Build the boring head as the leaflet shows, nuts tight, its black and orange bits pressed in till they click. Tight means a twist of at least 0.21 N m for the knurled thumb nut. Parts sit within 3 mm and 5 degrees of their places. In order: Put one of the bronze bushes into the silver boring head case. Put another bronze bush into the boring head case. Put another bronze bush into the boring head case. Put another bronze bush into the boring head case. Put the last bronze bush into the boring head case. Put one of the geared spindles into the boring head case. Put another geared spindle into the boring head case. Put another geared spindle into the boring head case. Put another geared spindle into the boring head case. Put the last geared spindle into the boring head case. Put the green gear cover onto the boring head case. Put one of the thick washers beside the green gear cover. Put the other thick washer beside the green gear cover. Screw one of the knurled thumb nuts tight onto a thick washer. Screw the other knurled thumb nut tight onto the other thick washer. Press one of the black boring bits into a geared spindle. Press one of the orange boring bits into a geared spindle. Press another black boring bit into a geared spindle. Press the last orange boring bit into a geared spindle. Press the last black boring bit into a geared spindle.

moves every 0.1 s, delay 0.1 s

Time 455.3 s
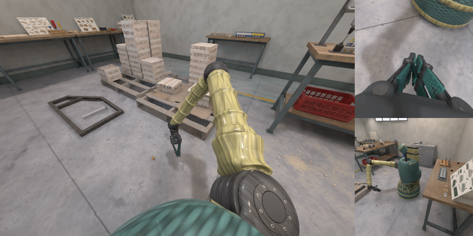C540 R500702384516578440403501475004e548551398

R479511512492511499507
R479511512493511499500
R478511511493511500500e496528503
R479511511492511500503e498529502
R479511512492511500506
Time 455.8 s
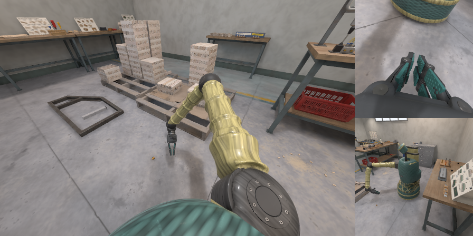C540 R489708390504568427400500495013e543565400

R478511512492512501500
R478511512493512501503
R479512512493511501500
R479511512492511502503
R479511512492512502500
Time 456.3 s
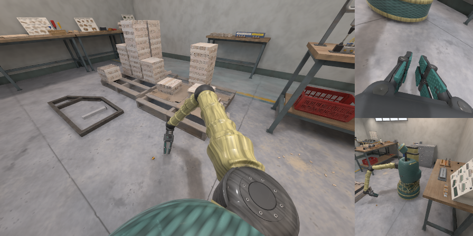C540 R477714397488557419401501515023e539581401

R479511512493512502503
R478511512493511503500
R479511512493511503503
R479512511493511503500
R479511511493512503503
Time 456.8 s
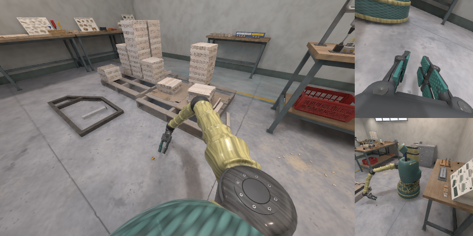C540 R465720403469544416406500535029e534597399

R480512511493512504500
R481512511493511504500
R482512509493511504503
R485512508494511504500
R488514506496508503500
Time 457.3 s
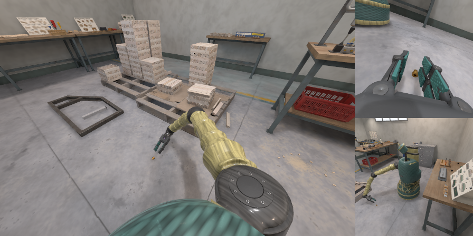C540 R455726409450530419415500553036e530614395

R488517504498505502500
R490518502
R494518501
R497513500
R499507500
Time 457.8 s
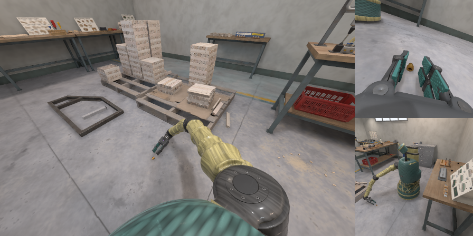C540 R450735411444526421418500558036e524628389

R500502500
R500501500
hold
hold
hold
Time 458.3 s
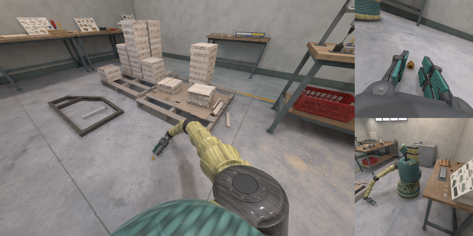C540 R450736411444526421419500558036e523631388

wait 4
R498504496
R496508492500499500500
R494510490
R493509490500499500500
R493508489
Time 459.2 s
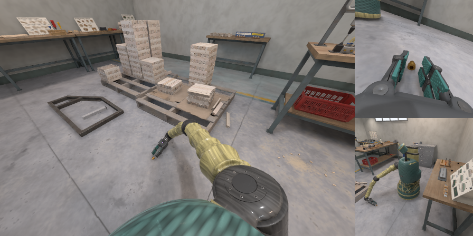C540 R449740407445526421418500557036e521633386

R494505491
R497502495
hold
R500500499
R500499500500500500464
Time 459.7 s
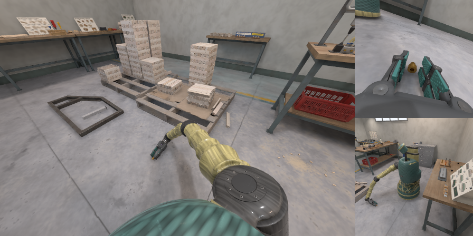C540 R446742404445526421418500557036e520634385

hold
hold
hold
R500498500
R500490500
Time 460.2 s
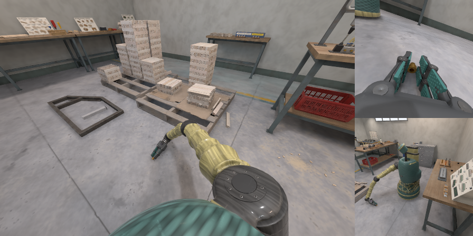C540 R446742404445526421418500557022e520634386

R500480500e513479512
R500471500
R500467500
R500469500
R500475501
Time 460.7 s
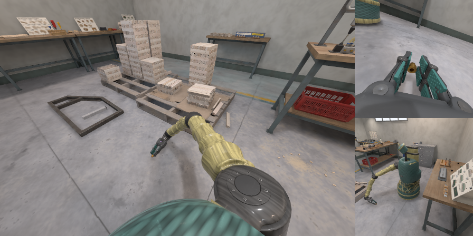C540 R446729404445526421418500557022e527622392

R500485500
hold
hold
hold
hold
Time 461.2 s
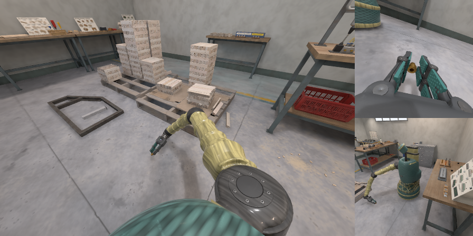C540 R446724404445526421418500557022e529615394

hold
R501499499501499500500
R503497498501497499500
R505496497502496498500e503494502
R506495495503495498500e505492503
R509494495504493498500e504488504
R511493495504492497500e504485504
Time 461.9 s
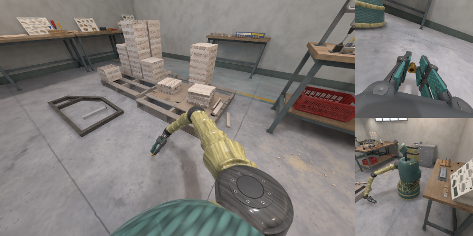C540 R448723402450529419415500552022e531613395

R513492494505491497500e504484505
R514491494506491497500e506480505
R516490495507490497500e508478505
R518489496508490496500e511476505
R520489496509489496500e510474505
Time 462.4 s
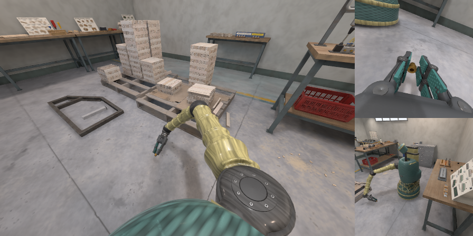C540 R456719400465540416408499538022e534603398

R520488497510489497500e513473504
R521488499511489497500e514473504
R521487500512490497500e513471504
R522486501512490497500e516469502
R522486502513490497500e518470501
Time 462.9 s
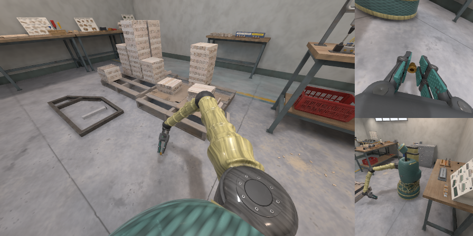C540 R467713398483558420402499520022e541588400

R521486503514490498500e516470501
R520486503514490498500e517469499
R518484504515490498500e518469498
R517484505515491499500e519470497
R516485505515491500500e519471496
